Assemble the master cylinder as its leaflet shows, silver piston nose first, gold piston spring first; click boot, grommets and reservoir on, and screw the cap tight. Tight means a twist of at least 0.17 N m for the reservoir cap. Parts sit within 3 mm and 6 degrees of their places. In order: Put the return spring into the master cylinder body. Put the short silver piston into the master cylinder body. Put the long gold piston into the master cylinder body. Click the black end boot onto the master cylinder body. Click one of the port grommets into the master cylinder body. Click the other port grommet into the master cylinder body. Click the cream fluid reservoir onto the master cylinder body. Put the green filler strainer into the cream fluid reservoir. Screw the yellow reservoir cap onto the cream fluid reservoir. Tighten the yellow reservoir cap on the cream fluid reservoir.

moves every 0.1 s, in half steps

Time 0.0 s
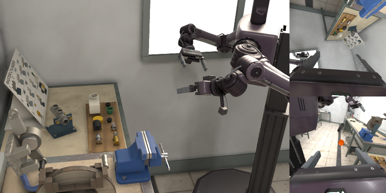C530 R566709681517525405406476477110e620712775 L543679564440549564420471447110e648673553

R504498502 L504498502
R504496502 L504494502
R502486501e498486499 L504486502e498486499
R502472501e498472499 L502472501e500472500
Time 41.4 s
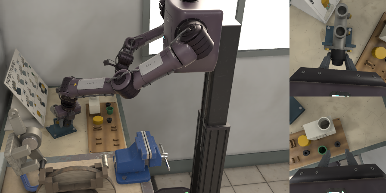C530 R458751686467594501506501600045e543668731 L408756617479593530582500557041e483668558

L504500495
L505500494
hold
hold
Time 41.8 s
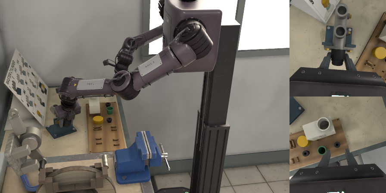C530 R458751686467594501506501600045e543668731 L408756617479593531582500557041e484669556

R495522497 L504498497502500501515
R487548496500498500500 L503498499
R484556497
R483554498
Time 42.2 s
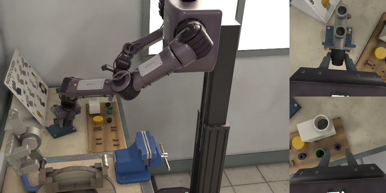C530 R455760686468595501505501600045e540672729 L408756617478593531582500557049e484669556

R486548498
R489538499500498500500
R496520498
R501504498
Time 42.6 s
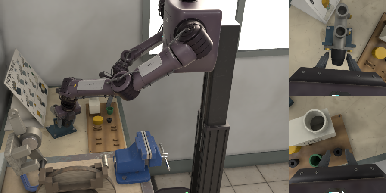C530 R452768685468595501504501600045e537675726 L408756617478593531582500557056e484669556

hold
R503498499502500501460
R503498499502500501460
R503498499500500500460
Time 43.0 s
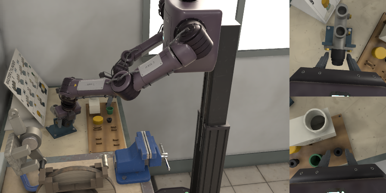C530 R452768685467595501504500600045e537675726 L408756617478593531582500557056e484669556

R503498499
R503498499500500500460
hold
hold
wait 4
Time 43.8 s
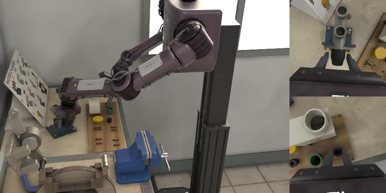C530 R452768685468595501504500600026e537675726 L408756617478593531582500557056e484669556

R501474498e504500500 L508476488502500501500
R501448498e508492506 L516452477503500504500e505500444
R504424497e504486511 L527446453505500504500
R499410493e497492507 L537454431509500504500
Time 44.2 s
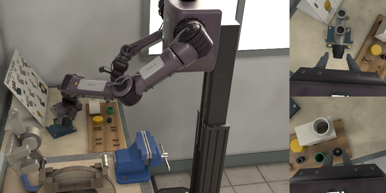C530 R452758685467594501504501600026e539673728 L411748612476591533582501557056e486670544

R482414478500498500500e476516491 L540472417509500504500
R464426460 L538488416507500503500
R445452444 L530498432505500503500
R433474432 L520500454504502502500
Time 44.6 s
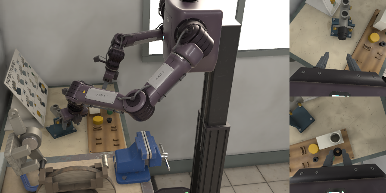C530 R445743677467594500503501600026e530679723 L419744595473589538582500558056e497672524

R429484426500498500500 L511500477502502501500
R431484427e413542423
R434484426e418532421
R434484426500498500500e418518425
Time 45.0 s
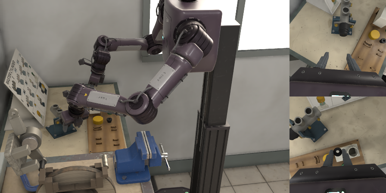C530 R429740661467595500502501600026e511689706 L420744592473588538582500557056e499672522

R434484426e422504431
R434486426e427496436
R433486428e429490439
R435484429499498502500e432482443
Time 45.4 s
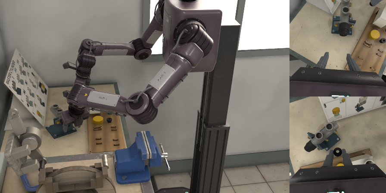C530 R413737645468595500501500600026e495688691 L420744592473588538582500557056e499672522

R437484432
R444488437
R459500456
R476512475
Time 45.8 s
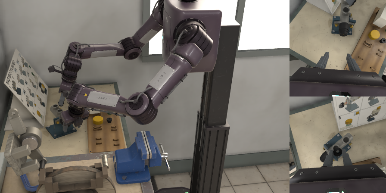C530 R401736631468595500500500600026e483683681 L420744592473588538582500557056e499672522

R493512492499498502500
hold
R504500502500500500500
hold
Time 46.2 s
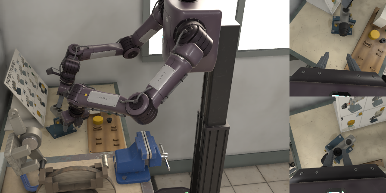C530 R399738630467594500500500600026e482682681 L420744592473588538582500557056e499672522

hold
hold
R504498502
hold
L503498504
